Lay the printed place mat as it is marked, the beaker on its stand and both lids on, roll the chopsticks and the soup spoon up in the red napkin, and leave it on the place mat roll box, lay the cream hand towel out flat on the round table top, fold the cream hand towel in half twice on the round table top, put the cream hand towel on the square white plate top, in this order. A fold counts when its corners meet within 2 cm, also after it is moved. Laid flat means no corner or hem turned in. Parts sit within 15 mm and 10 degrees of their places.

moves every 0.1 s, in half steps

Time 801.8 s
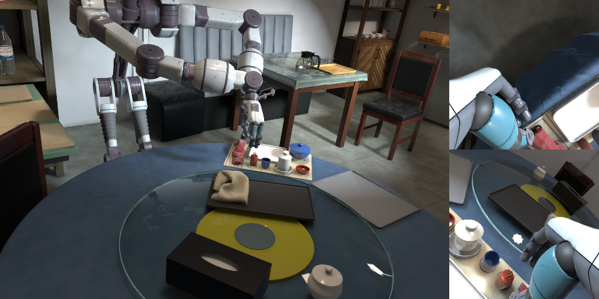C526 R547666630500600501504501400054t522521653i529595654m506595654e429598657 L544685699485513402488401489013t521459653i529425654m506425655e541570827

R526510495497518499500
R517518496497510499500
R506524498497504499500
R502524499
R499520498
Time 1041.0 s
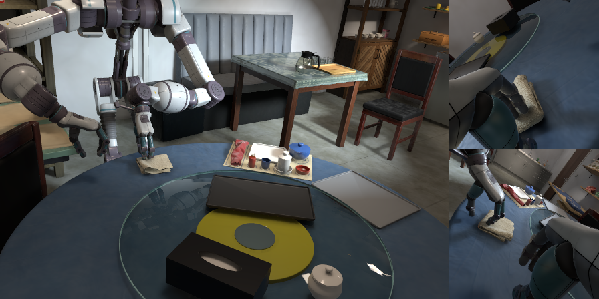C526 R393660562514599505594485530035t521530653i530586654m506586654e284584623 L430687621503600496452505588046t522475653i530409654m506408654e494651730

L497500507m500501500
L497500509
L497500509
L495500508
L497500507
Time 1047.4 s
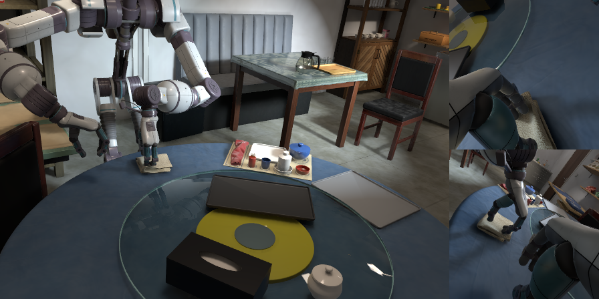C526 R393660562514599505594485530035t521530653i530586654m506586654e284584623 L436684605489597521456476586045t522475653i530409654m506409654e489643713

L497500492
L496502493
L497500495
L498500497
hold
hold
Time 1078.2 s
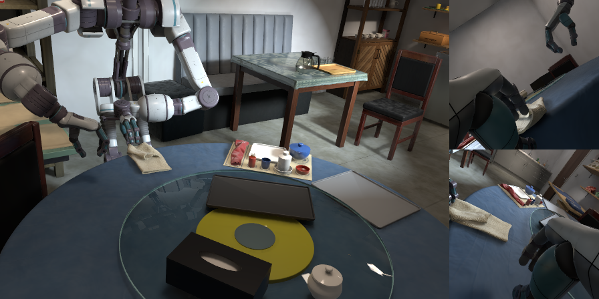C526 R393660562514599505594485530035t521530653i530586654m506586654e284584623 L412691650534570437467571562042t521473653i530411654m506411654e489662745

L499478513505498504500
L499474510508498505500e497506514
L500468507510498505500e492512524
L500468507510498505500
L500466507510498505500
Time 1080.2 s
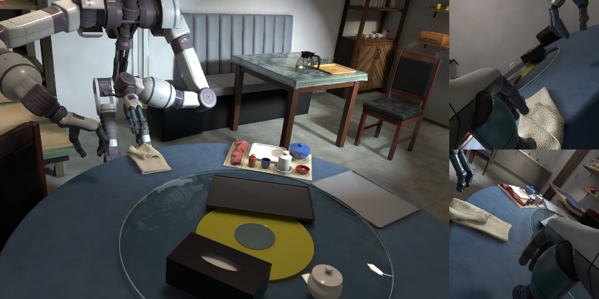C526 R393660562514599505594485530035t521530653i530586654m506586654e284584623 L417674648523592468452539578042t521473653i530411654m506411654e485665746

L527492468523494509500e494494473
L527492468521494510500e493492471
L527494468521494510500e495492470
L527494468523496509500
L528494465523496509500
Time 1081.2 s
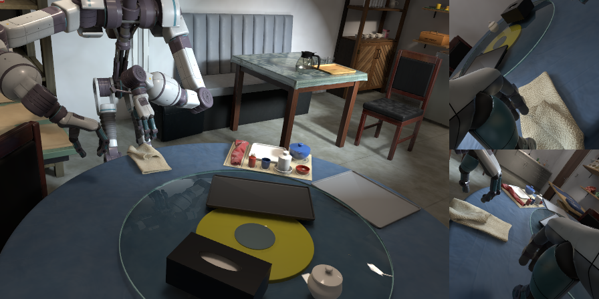C526 R393660562514599505594485530035t521530653i530586654m506586654e284584623 L430672634507599508441497581042t521473653i530411654m506411654e480660731

L518508469521498510500e491484465
L516512470521498510500e503478465
L519512471523498509500e516466459
L519510471523498509500e524458456
L516512470521498510500e525456458
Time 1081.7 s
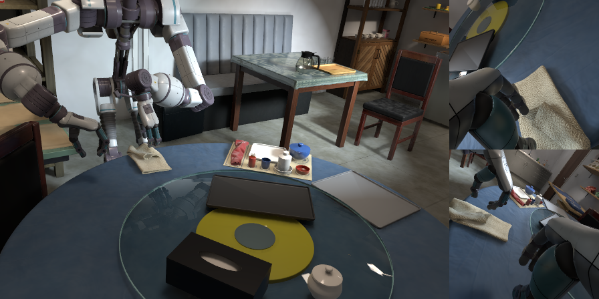C526 R393660562514599505594485530035t521530653i530586654m506586654e284584623 L434674627499596528441476577042t521473653i530411654m506411654e482653721

L516512470521498510500e525456458
L516514473521500510500e523458461
L512514478515500509500e516466470
L509514485510498505500e511474481
L505516492507498503500e511482491
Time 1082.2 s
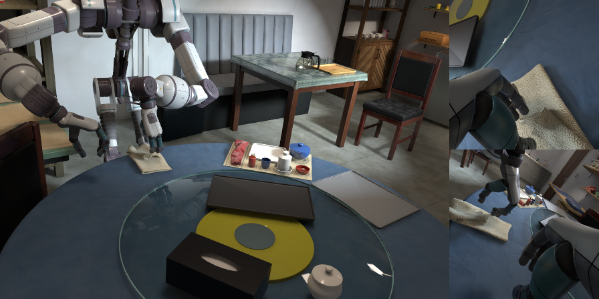C526 R393660562514599505594485530035t521530653i530586654m506586654e284584623 L437678622491590543443460571042t521473653i530411654m506411654e486644712

L502516496e514488496
L502518499e514490500
L500520500e516490502
L502516499e514488500
L500516500e514490500
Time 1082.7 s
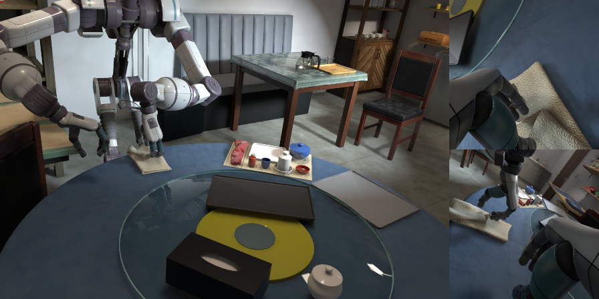C526 R393660562514599505594485530035t521530653i530586654m506586654e284584623 L437682622491589544442459571042t521473653i530411654m506411654e490641711

L500512500e508494502
L500508500
hold
hold
hold
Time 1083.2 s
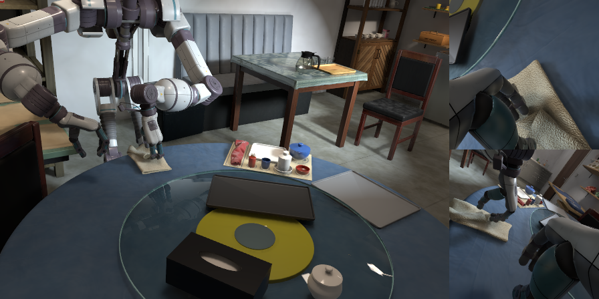C526 R393660562514599505594485530035t521530653i530586654m506586654e284584623 L437684622491589544442459571042t521473653i530411654m506411654e491640711

hold
L498500501500504500500
L497500502500508500500
L495500503500512500500
L494500502500514500500
L494502502501514497500
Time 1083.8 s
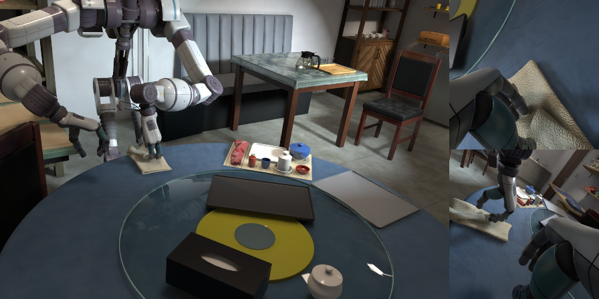C526 R393660562514599505594485530035t521530653i530586654m506586654e284584623 L437684622494589545448459575042t521473653i530411654m506410654e491639711

L492502503501516497500
L492500503502514499500
L493500504500512500500
L493500504500508500500
L493500507
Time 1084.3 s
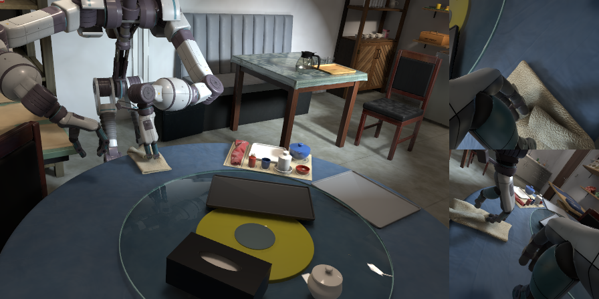C526 R393660562514599505594485530035t521530653i530586654m506586654e284584623 L435685623500589545456459580042t521473653i530411654m506411654e492639711

L493500507
L493500507
L493500507
L493500507
L491500508
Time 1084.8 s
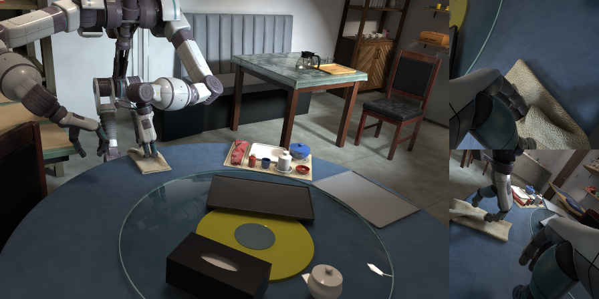C526 R393660562514599505594485530035t521530653i530586654m506586654e284584623 L433684625500589546456459580042t521473653i530411654m506410654e491639711

L493500507
L493498507
L495498508
L494496506
L496494505
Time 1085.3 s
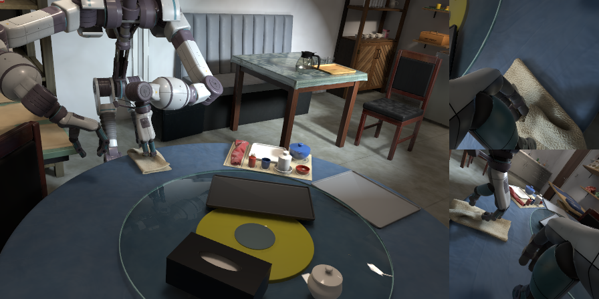C526 R393660562514599505594485530035t521530653i530586654m506586654e284584623 L432684627500589545456459580042t521473653i530411654m506410654e491640712

L496492505
L496494505
L496494505
L496494505
L498494504
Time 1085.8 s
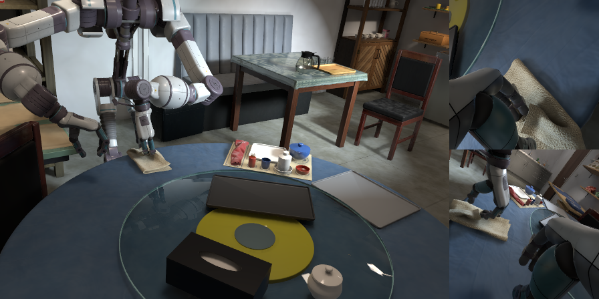C526 R393660562514599505594485530035t521530653i530586654m506586654e284584623 L431682628500589546456459580042t521473653i530411654m506410654e491640712

L498496501
L498498501
hold
hold
hold
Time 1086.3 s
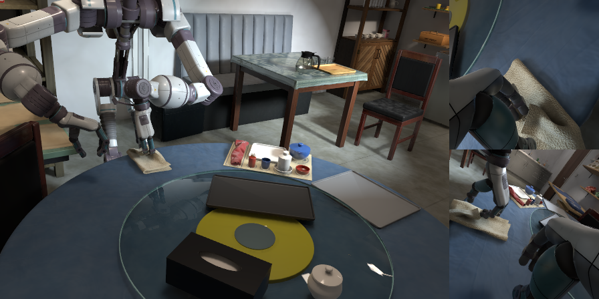C526 R393660562514599505594485530035t521530653i530586654m506586654e284584623 L430682628500589546456459580042t521473653i530411654m506410654e491640712

hold
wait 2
L502502499t501498500i500502500m500503500
L501502497t501497500i500501500m500501500
L501504497t500499500m500501500
L501504497t500497500i500503500m500503500
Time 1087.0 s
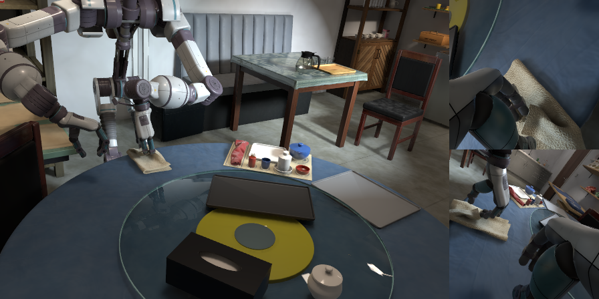C526 R393660562514599505594485530035t521530653i530586654m506586654e284584623 L431682628500589546456459580039t521471653i530412654m506412654e491640711

L502504496t500497500i500504500m500505500
L502504496t500497500m500505500
L501504497t500497500i500504500m500505500
L501504497t500497500i500504500m500505500
L499504496i500504500m500505500
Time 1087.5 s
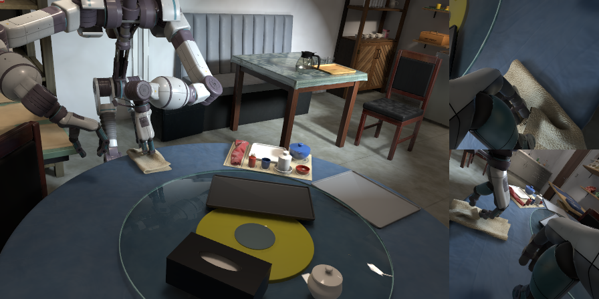C526 R393660562514599505594485530035t521530653i530586654m506586654e284584623 L431683627500589546456459580027t522467653i530419654m506420654e491640711

L499504496t500497500i500504500m500505500
L501504497t500497500i500504500m500504500
L502504499t500495500i500504500m500504500
L502504496i500504500m500503500e505494497
L501504497t500496500i500504500m500504500
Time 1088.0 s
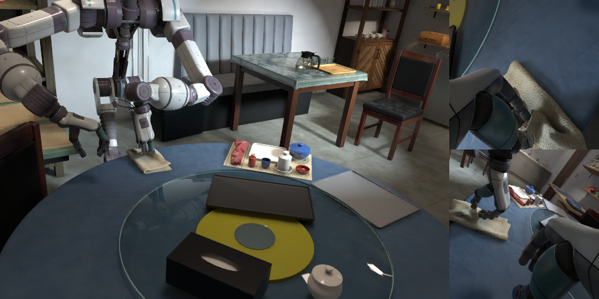C526 R393660563514599505594485530035t521530653i530586654m506586654e284584623 L431684626500589546456459580015t522461653i530425654m506426655e491640711

L502504496t500497500i500504500
L501504497t499497500i500504500m500504500
L502504496t499496500i500504500m500505500
Li500505500m500505500
L501502497t500496500i500505500m500506500
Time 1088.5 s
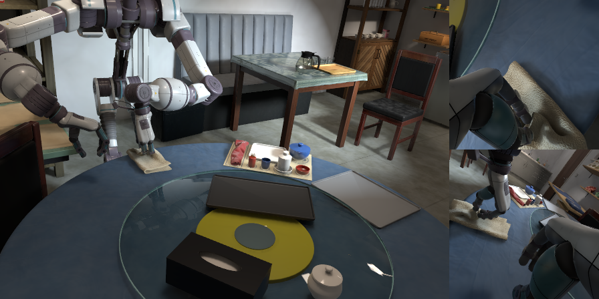C526 R393660562514599505594485530035t521530653i530586654m506586654e284584623 L432685625500589546456459580004t521456653i530431655m506433655e491640711

Lt500496500i500505500m500506500
Lt500496500i500505500m500506500
Lt500496500i500505499
Lt500495500i500506499
Lt500495500
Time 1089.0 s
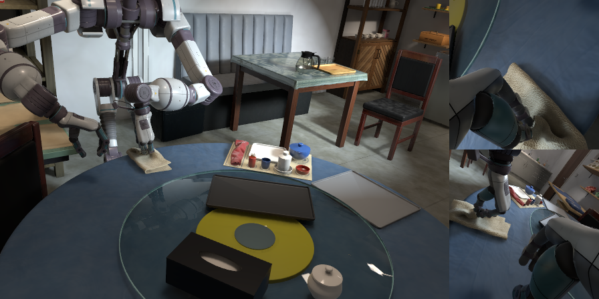C526 R393660562514599505594485530035t521530653i530586654m506586654e284584623 L431685625500589546456459580000t521453654i530436655m506439655e491640711

Lt500494499
Lt501493499
Lt501494498i500505498m500502498
Lt502488496i500509497m500504498
Lt502482494i499513495m501506497
Lt503482494
